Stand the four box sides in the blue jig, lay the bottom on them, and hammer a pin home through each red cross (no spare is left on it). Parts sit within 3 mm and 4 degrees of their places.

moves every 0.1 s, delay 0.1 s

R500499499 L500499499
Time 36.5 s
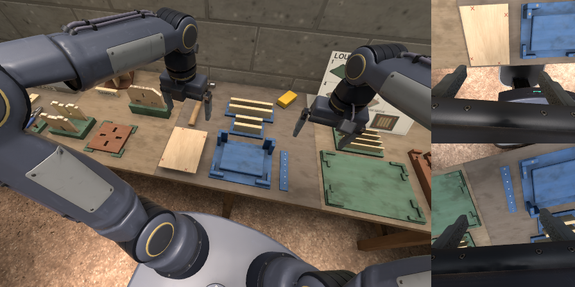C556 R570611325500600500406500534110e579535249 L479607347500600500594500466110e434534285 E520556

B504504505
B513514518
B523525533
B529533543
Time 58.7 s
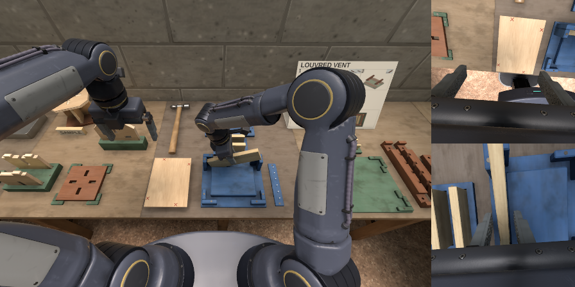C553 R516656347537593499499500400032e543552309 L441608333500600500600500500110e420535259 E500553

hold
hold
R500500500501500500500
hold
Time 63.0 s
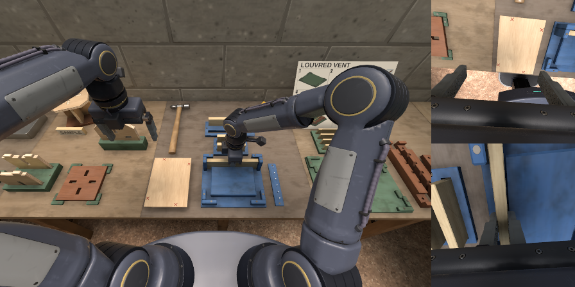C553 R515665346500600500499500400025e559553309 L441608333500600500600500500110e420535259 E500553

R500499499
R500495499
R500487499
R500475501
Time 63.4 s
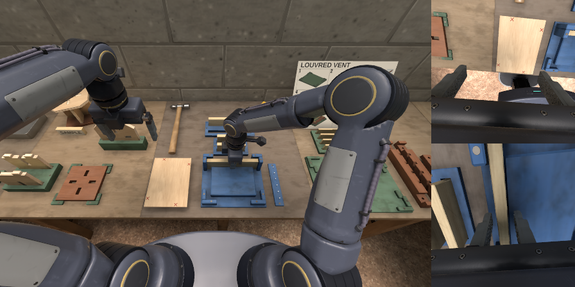C553 R515664346500600500499500400032e559552308 L441608333500600500600500500110e420535259 E500553

R500462503
R500461514
R501473531
R502492543
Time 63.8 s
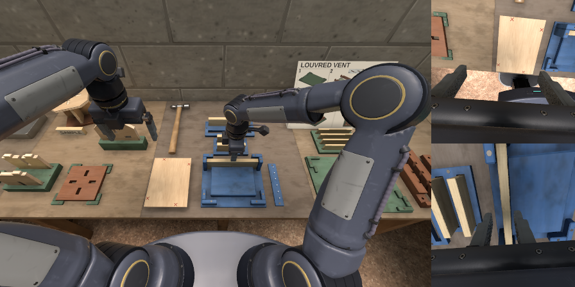C553 R515649351500600500499500400032e561549305 L441608333500600500600500500110e420535259 E500553

R501509545
R501518534
R501519517
R501514505
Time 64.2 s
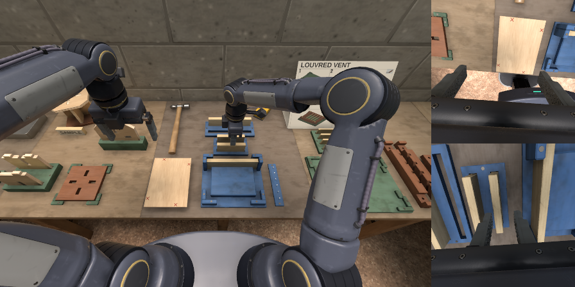C553 R516653367500600499499499400032e558557314 L441608333500600500600500500110e420535259 E500553

R500507500
hold
hold
hold
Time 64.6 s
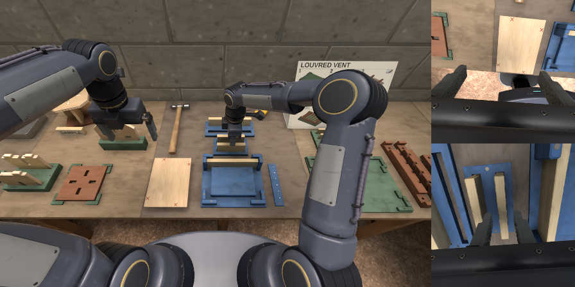C553 R516656368500600500499500400032e558558315 L441608333500600500600500499110e420535259 E500553

R500504499
R500511499
R500519499
R500523499
R500521499
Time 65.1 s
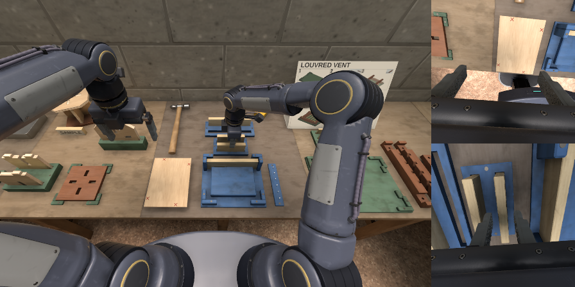C553 R515662368500600500499500400032e557561317 L441608333500600500600500500110e420535259 E500553

R500514499
R500506499
hold
hold
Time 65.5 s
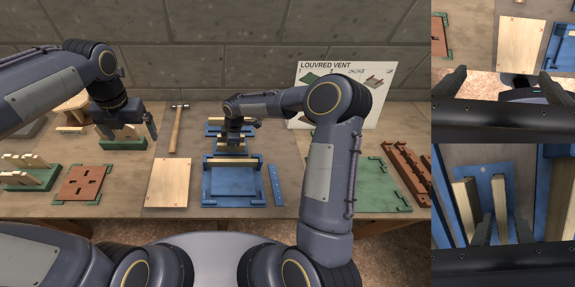C553 R515667368500600500499500400032e556563319 L441608333500600500600500500110e420535259 E500553

R500499499500500500468
hold
hold
hold
hold
